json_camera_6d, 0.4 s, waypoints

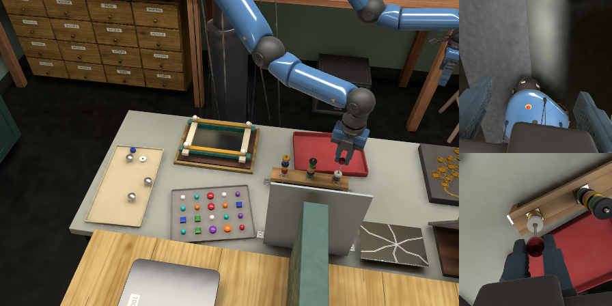R 348 16 1238, 0 68 73, -90 -32 29, 20. L 803 -295 1519, 0 68 73, -40 67 -63, 94. Base. Camera 1078, 0 -68 -73
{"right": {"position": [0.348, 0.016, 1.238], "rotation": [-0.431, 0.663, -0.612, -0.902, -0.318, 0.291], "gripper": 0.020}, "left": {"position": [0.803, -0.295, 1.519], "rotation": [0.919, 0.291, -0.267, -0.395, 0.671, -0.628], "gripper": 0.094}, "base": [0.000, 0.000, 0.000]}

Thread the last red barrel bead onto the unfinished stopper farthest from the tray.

{"right": {"position": [0.348, 0.039, 1.262], "rotation": [-0.431, 0.663, -0.613, -0.902, -0.317, 0.292], "gripper": 0.011}, "left": {"position": [0.803, -0.295, 1.519], "rotation": [0.919, 0.291, -0.267, -0.395, 0.668, -0.630], "gripper": 0.094}, "base": [0.000, -0.001, 0.000]}
